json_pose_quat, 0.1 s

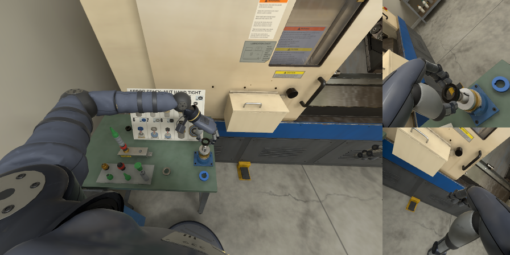R 423 -359 345, 0 0 -100, 98 17 0, 96, tips 15 -12 123, 21 106 124, 4 106 125, -13 107 122, -28 104 102. L 479 102 181, 1 -1 -100, -20 98 -1, 33, tips 15 -22 124, 23 -70 125, 6 -70 125, -10 -43 56, -22 -42 51. Base. Head 22 50. Camera 122 29 700, 60 24 -77, 37 -93 0
{"right": {"position": [0.423, -0.359, 0.345], "rotation": [0.002, 0.643, 0.766, 0.000], "gripper": 0.096, "thumb": [0.015, -0.012, 0.123], "index": [0.021, 0.106, 0.124], "middle": [0.004, 0.106, 0.125], "ring": [-0.013, 0.107, 0.122], "little": [-0.028, 0.104, 0.102]}, "left": {"position": [0.479, 0.102, 0.181], "rotation": [0.003, -0.099, 0.995, -0.005], "gripper": 0.033, "thumb": [0.015, -0.022, 0.124], "index": [0.023, -0.070, 0.125], "middle": [0.006, -0.070, 0.125], "ring": [-0.010, -0.043, 0.056], "little": [-0.022, -0.042, 0.051]}, "base": [0.000, 0.000, 0.000], "head": [0.383, 0.872]}

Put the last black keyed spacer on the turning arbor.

{"left": {"position": [0.479, 0.102, 0.172], "rotation": [0.002, -0.103, 0.995, -0.003], "gripper": 0.018, "thumb": [0.016, -0.033, 0.122], "index": [0.023, -0.065, 0.124], "middle": [0.006, -0.065, 0.124], "ring": [-0.011, -0.042, 0.056], "little": [-0.021, -0.041, 0.051]}}
